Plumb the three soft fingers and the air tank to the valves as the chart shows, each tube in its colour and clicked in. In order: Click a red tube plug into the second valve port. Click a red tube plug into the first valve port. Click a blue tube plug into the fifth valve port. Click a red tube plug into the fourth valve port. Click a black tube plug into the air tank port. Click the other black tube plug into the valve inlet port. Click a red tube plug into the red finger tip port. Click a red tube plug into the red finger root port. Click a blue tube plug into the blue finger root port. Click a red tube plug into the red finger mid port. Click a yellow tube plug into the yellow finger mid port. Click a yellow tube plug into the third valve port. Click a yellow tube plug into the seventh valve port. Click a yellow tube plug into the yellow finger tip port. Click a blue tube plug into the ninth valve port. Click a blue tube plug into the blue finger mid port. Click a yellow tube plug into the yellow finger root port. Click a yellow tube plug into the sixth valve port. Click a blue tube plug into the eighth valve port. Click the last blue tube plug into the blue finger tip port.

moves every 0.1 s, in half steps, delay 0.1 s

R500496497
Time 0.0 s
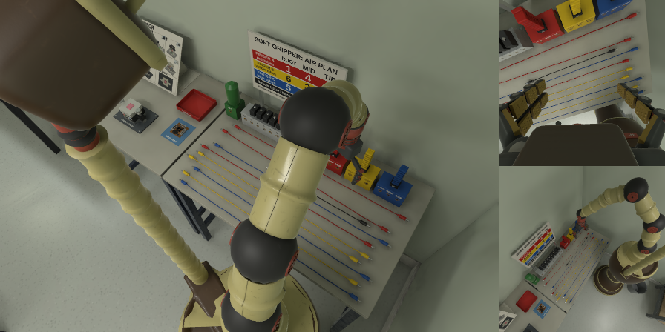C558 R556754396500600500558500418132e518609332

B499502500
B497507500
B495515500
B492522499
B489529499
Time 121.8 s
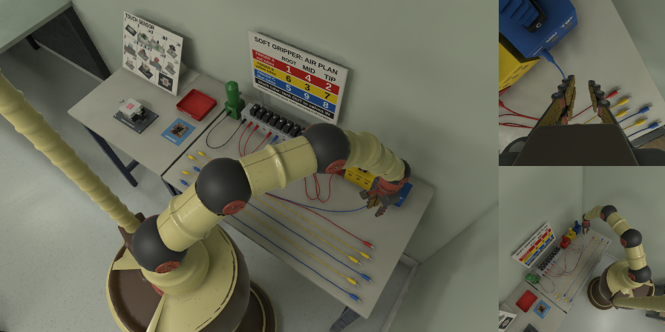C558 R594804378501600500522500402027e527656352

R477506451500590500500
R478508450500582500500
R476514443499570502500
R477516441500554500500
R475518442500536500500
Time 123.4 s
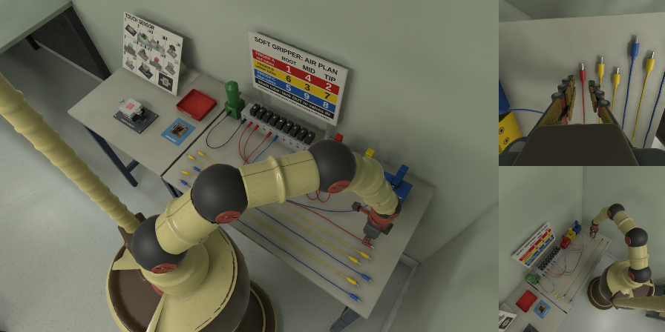C558 R584814355500600500439500421027e529656340

R496534499500498500500
R497522500
R500508500
R496502499
hold
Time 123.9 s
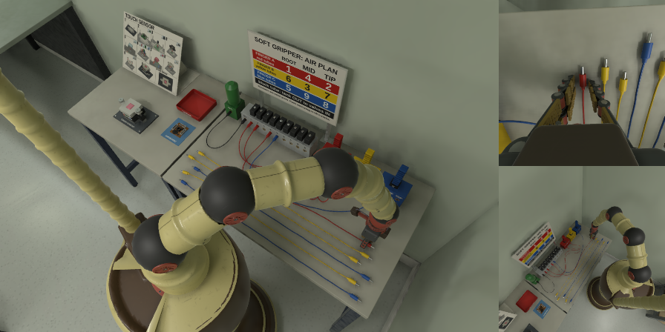C558 R584822355499600500440499420027e530663340

R497496500500500500473
hold
hold
hold
hold
hold
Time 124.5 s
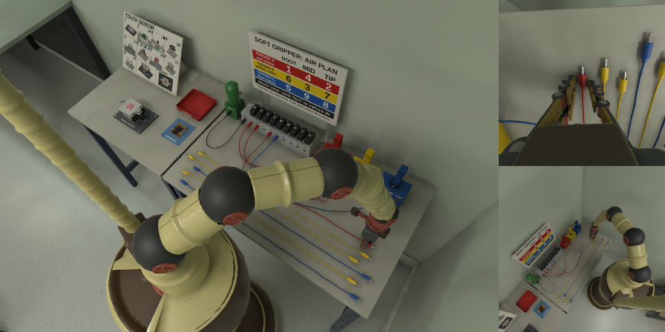C558 R584822355499600500440500420023e530663340

hold
hold
hold
hold
hold
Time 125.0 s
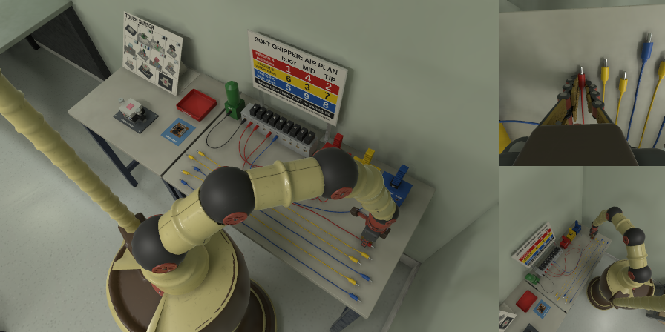C558 R584822355499600500440500420012e530663340

hold
R497482500
R496464502
R490442513497492500500
R478432528496482502500
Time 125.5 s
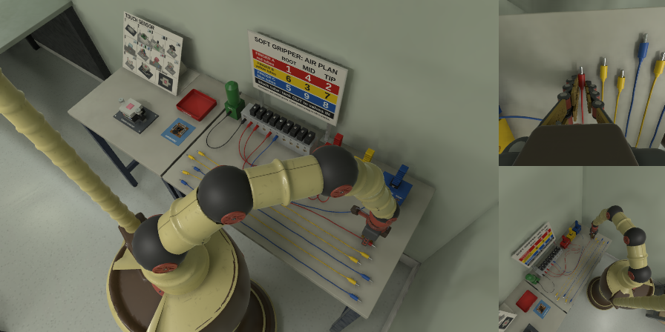C558 R584816356500600500441500419012e529658341

R462440554495464503500
R449458577492450504500
R441476591489440504500
R440484595489436504500
R440490593488434503500
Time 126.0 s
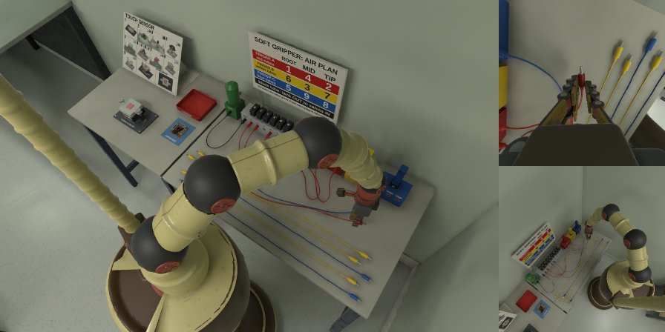C558 R574807372499600493476493403012e522650352

R441490591489432501500
R441490591490432500500
R441492591488434499500
R444492591490434497500
R445492589491434495500
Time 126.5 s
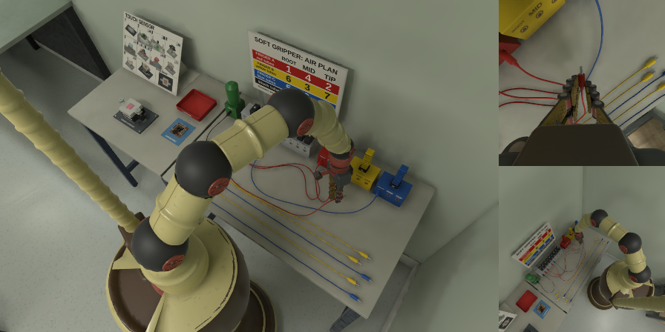C558 R559806397506598483534482408012e510649371

R449492584492438494500
R451494578492444494500
R464502571497452495500
R482510565498464496500
R505522555500478497500
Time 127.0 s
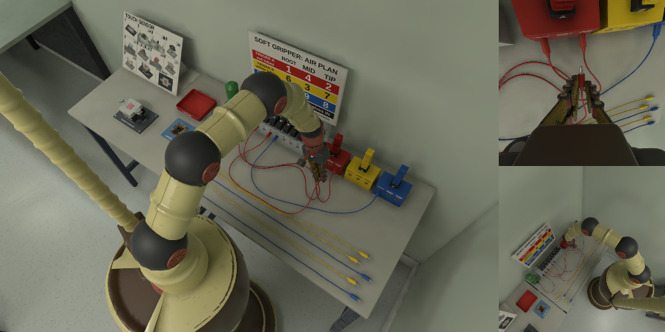C558 R548806418520596483573473437012e497650385

R520530546500490500500
R521526532
R514514518
R505502507
hold
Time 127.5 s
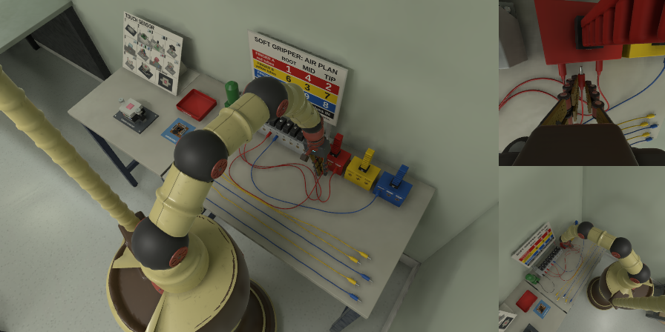C558 R552812428521596483577473442012e497659391

hold
hold
hold
R501498498498500499500
hold
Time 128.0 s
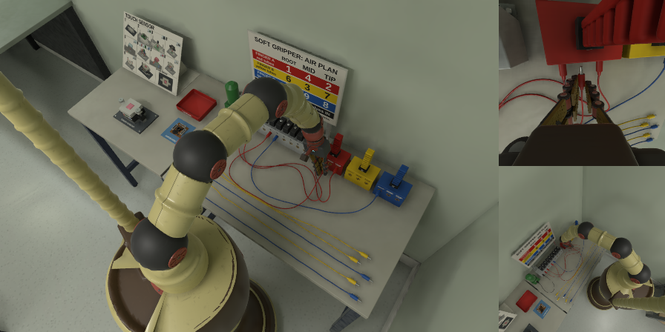C558 R552812428521596484577473442012e497659391

hold
hold
hold
R498496496
hold
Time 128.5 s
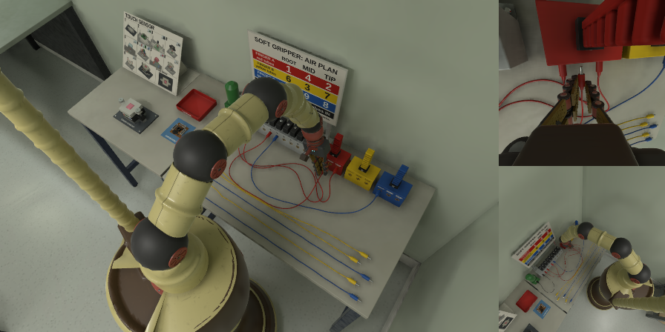C558 R552812428522596483577472443012e497660391

hold
hold
hold
hold
hold
